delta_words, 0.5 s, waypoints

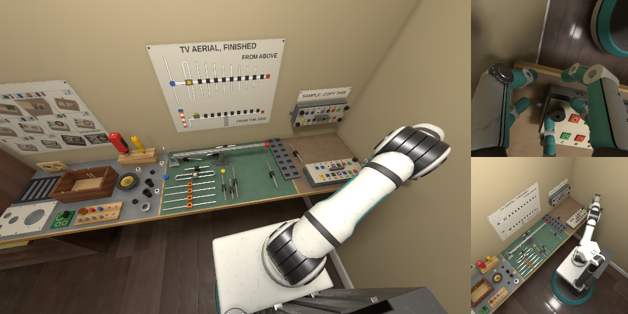R 707 690 457, 0 100 0, -86 0 51, 70, tips 0 -40 147, 38 -12 146, 24 33 147, -29 40 148, -38 -12 147. Base. Camera 758, 0 77 64, 100 0 0

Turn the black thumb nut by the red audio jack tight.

R left 6 up 1 near 27 tipaway 0 close 8t500500500i500500500m500500500r506489497l500500500 B500500500
